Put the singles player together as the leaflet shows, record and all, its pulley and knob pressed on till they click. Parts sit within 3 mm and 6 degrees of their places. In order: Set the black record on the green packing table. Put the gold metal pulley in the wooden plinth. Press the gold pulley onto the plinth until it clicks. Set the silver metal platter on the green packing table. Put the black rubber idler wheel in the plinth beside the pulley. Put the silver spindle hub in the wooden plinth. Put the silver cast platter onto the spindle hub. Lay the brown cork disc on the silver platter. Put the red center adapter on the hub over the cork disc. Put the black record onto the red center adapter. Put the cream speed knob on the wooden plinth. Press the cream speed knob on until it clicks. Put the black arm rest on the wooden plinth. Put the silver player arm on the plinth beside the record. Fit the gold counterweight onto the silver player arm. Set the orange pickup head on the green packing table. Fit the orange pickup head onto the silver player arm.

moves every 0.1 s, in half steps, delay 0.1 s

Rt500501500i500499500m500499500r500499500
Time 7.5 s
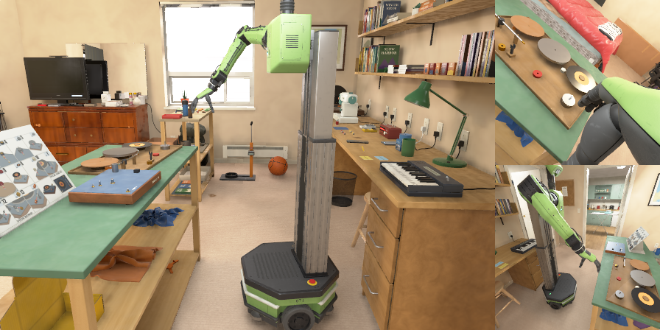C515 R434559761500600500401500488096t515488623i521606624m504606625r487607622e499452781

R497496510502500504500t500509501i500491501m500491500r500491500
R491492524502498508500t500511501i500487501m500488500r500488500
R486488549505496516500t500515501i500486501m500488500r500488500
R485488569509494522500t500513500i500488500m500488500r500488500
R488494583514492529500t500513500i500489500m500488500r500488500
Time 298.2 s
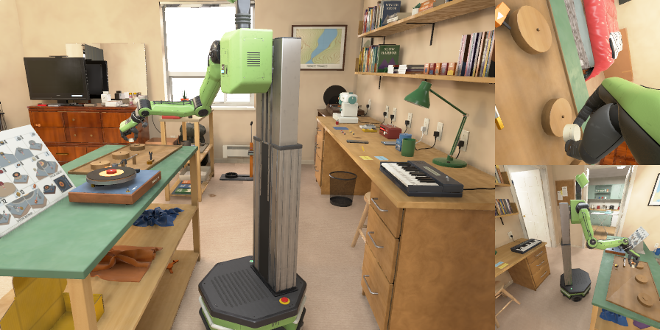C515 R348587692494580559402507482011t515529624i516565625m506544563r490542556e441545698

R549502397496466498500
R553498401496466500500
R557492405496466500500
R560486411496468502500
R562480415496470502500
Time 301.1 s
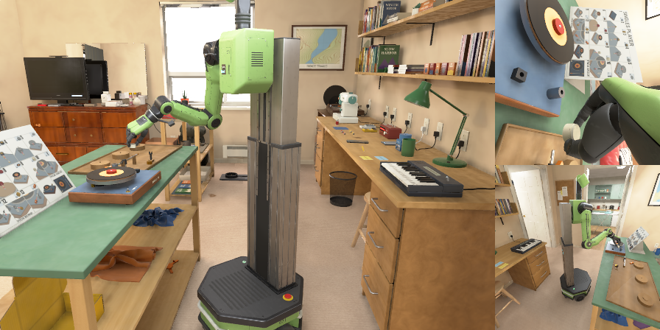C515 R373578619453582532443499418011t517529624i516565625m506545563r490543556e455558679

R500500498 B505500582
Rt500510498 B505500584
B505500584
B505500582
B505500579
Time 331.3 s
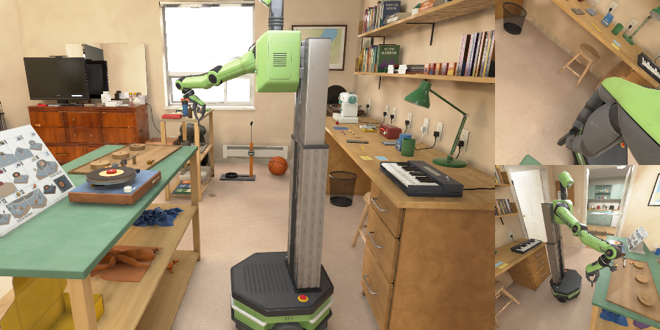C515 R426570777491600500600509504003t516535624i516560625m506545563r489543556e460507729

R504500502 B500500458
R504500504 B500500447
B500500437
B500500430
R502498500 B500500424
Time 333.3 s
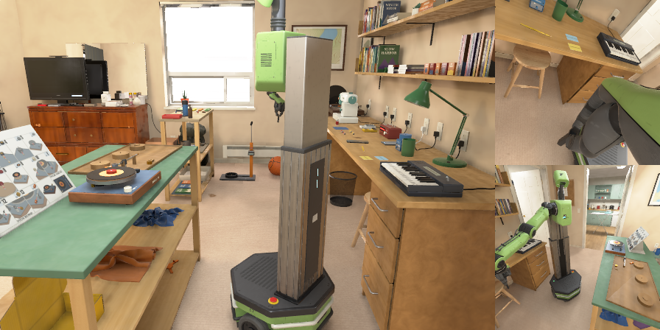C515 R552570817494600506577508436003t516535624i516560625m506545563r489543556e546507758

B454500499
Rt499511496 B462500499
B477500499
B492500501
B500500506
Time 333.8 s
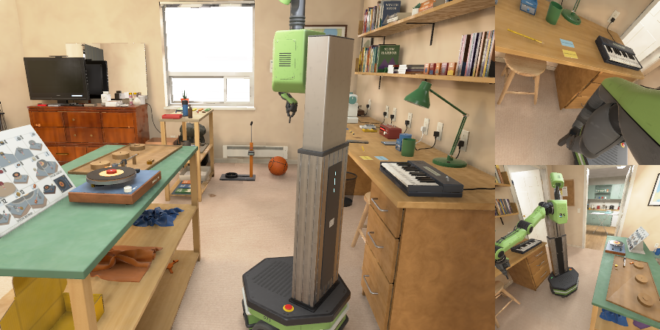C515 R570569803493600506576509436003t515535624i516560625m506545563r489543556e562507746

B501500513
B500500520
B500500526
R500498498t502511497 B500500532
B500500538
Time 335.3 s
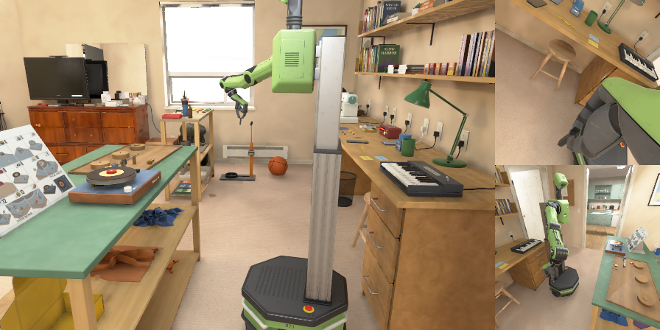C515 R485570788492600502597509477003t514535624i516560625m506545563r489543556e505507733

R498500498 B500500585
B500500587
B500500588
B500500589
B500500590
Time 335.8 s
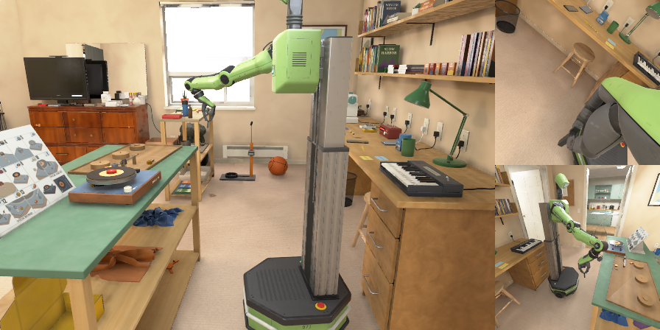C515 R437570757491600500599509508003t514535624i516560625m506545563r489543556e474507711

Rt503511497 B500500590
B500500589
B500500588
B500500587
B500500584
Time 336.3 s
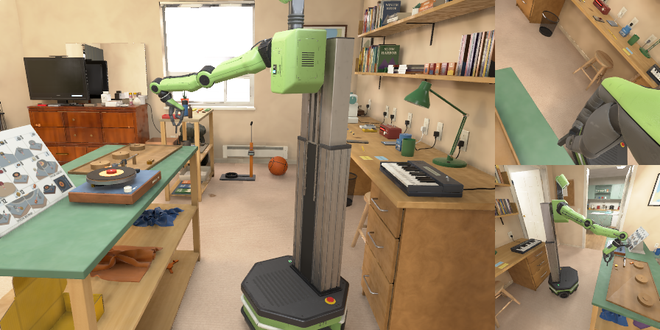C515 R400570712492600497592509539003t516534624i516560625m506545563r489543556e449508679

B500500582
B500500579
B500500576
B500500571
R500498502 B500500567
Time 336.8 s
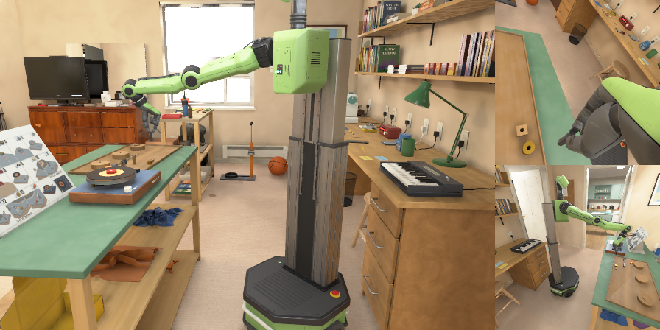C515 R381570661493600495576509564003t516534624i516560625m506545563r489543556e437508645

B500500563
Rt500511496 B500500558
B500500553
R500500502 B500500547
B500500542
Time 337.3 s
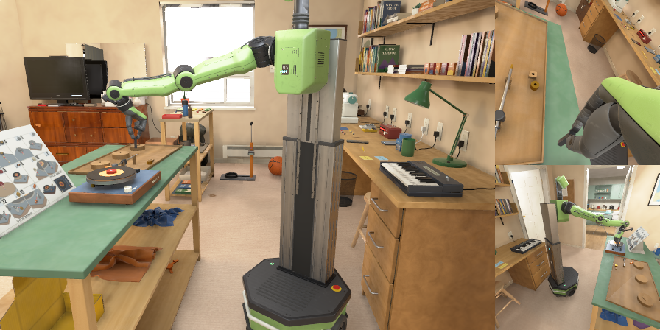C515 R376570621494600494560509579003t515535624i516560625m506545563r489543556e435507617

B500500536
B500500530
B500500523
R500500502 B500500517
R500500504 B500500510
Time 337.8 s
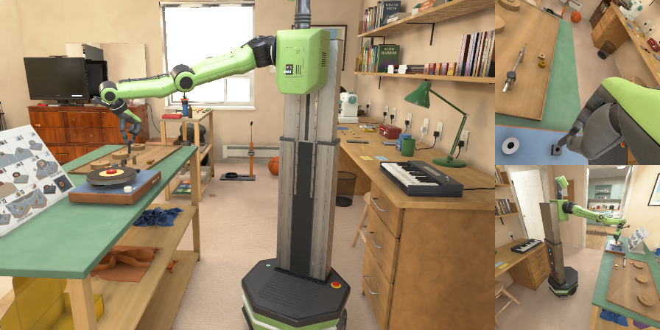C515 R378570599495600493550509586003t515535624i516560625m506545563r489543556e436507602

hold
hold
hold
R500494500
R500484500e500484500
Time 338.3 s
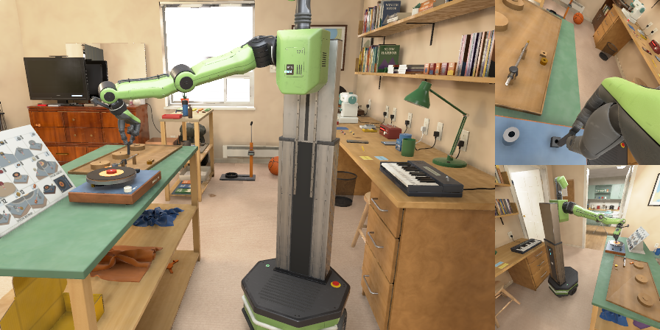C515 R378570596495600493548509587003t515535624i516560625m506545563r489543556e437507600

R502474500e500472500
R502476500e500472498
R502488500
hold
hold
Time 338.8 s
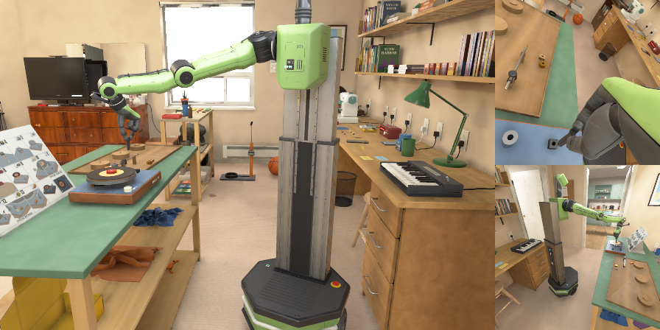C515 R378565596495600493548509587003t515535624i516560625m506545563r489543556e437503600

R500498498
R502498498
R502500498500498500500
R502508500502494500500
R502518500502488500500
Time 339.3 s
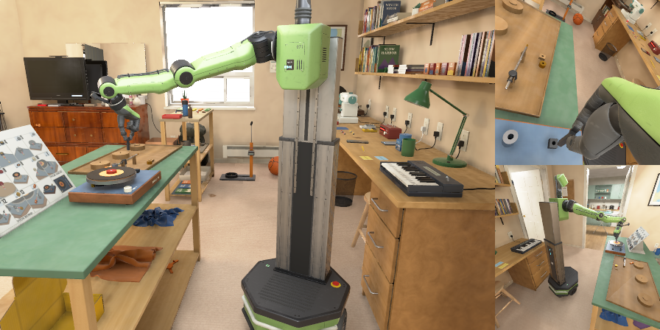C515 R378565596495600493548509587003t515535624i516560625m506545563r489543556e437503600

R502530502504482500500
R504538504506478502500
R508544506506474500500
R512548505506472500500
R512544505506474500500
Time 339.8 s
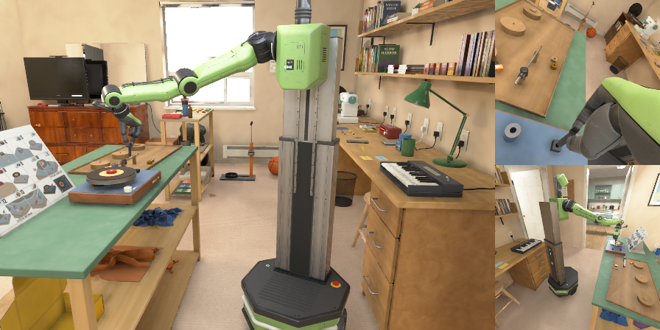C515 R379573597496600496533505594003t515535624i516560625m506545563r489543556e440512602

R514538505506478498500
R512530505504482498500
R512526503504484498500
R508518504502488498500
R506512502
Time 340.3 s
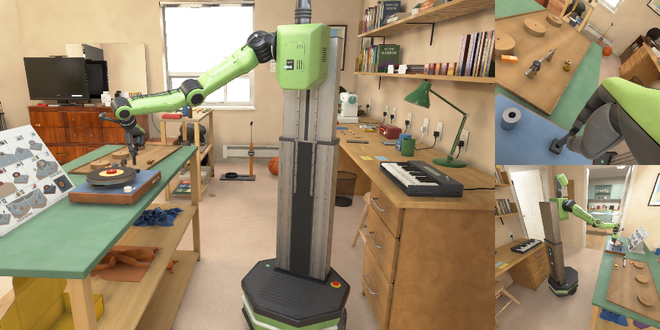C515 R382583598498600500514500599003t515535624i516560625m506545563r489543556e444523607

R502504500500498500500
R502502500500498500500
hold
hold
hold
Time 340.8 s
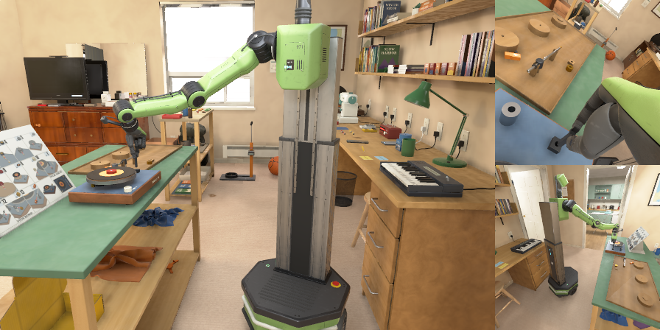C515 R383585599499600501511500599003t515535624i516560625m506545563r489543556e445524608

hold
R500498500
R498498500
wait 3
R502504502
R502508502
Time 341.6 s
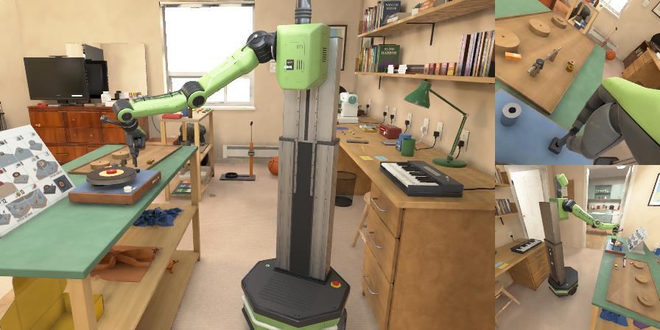C515 R383584599499600500511500599003t515535624i516560625m506545563r489543556e445524608

R500510502
R500510502500498500500
R500508502
R500508502
R500506500
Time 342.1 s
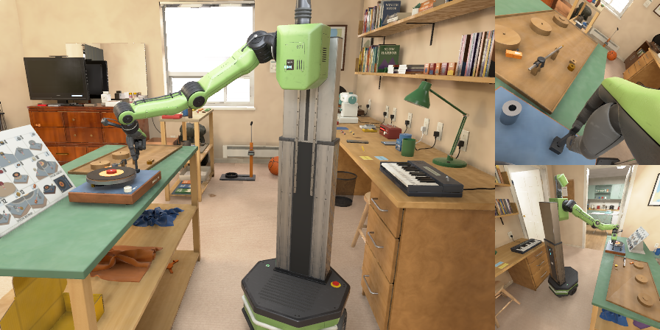C515 R383587599499600500510500600003t515535624i516560625m506545563r489543556e445524608

R500506498
R500504500500500500500
hold
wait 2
R502504500
R502510500
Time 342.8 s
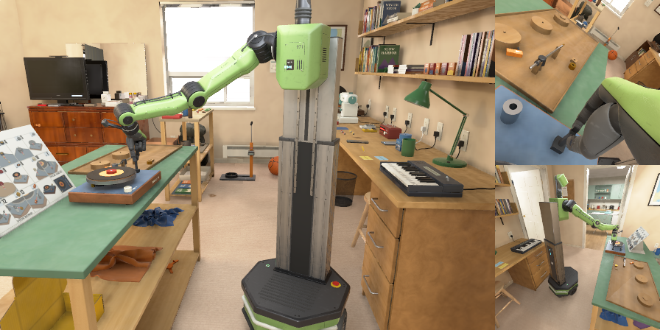C515 R383588599499600500510500600003t515535624i516560625m506545563r489543556e445524608

R502512500498502502500
R500510500
hold
hold
hold
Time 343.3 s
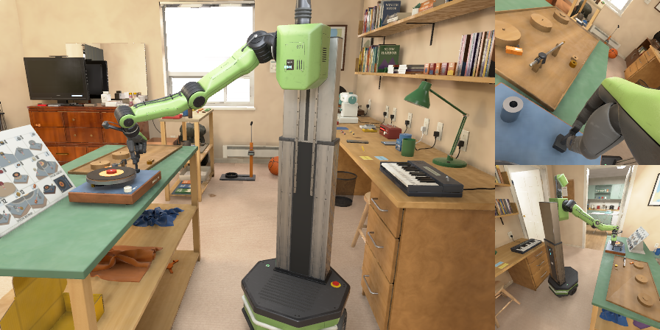C515 R383590599498600499511501599003t515535624i516560625m506545563r489543556e446524607

Rt501505499i501494499
Rt501500500i500499500
Rt500498500i500501500
Rt500497500i500503500
Rt500497500i500504500
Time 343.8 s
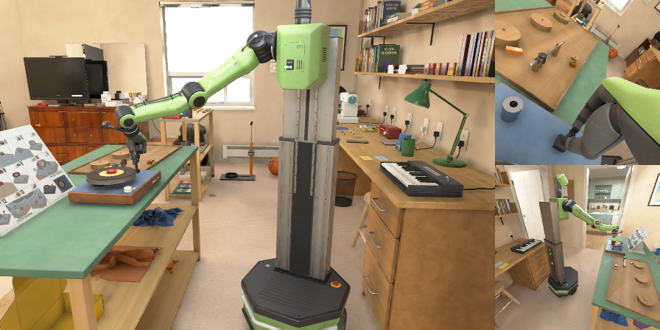C515 R383590599498600499511501599006t515532624i516561626m506545563r489543556e446524607

Rt500497500i500504500
Rt500497500m500499504r500498504
Rr500499505
Rt500498500i500501500m500499508r500500506
Rr501499506
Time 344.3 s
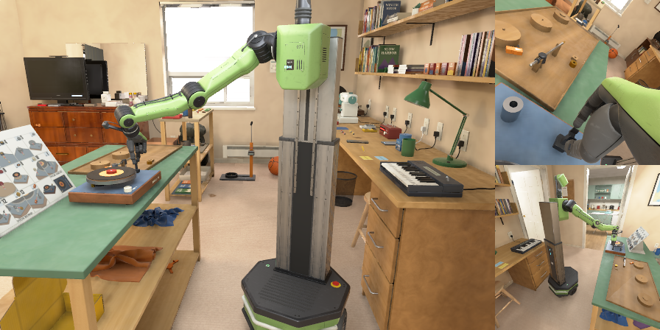C515 R383590599498600499511501599011t515529624i516566626m506544566r489542560e446524607

R500492500500500500500m500500503
R500480500502500500500i499500500m500500502r501498504
R500468500m500500502
R500460500504502498500r500500501
R500458500502504498500m500500502
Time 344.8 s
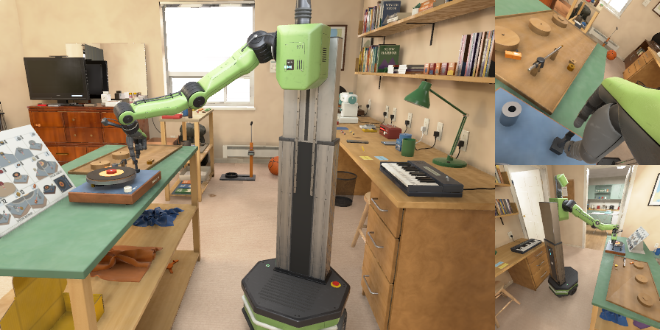C515 R383586599498600501511500599012t515528624i515566626m506543572r490540566e445525608

R498464498502508498500m500500502
R498474498500510498500
R498484500500510498500
R498490500500508500500
hold
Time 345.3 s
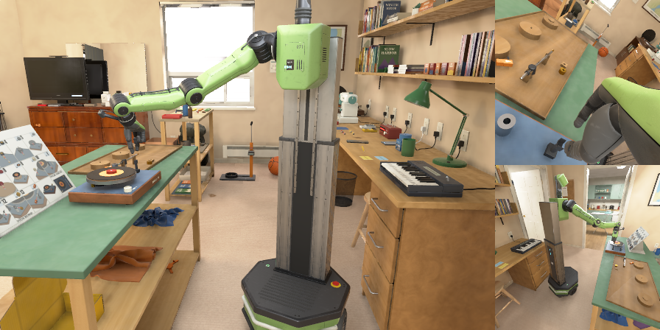C515 R382579599500600501518499598012t515528624i515566626m506543574r490540566e443521607

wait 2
Rt500498500i500502500m500500501
Rt500490502i500512502m499501510
Rt500477502i504525502m498515535
Rt500467500i507533499m497537547
Rt500470497i506526497m500557539
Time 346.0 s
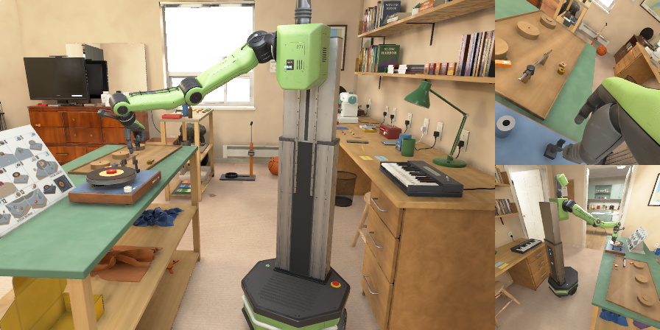C515 R382578599499600501519499598029t515518626i515579628m506544587r490540566e443520607

Ri506515496m502544517
Ri503506498m502527502
Rm501513499
hold
R500500498500498500500t500509501i500496500m500493500
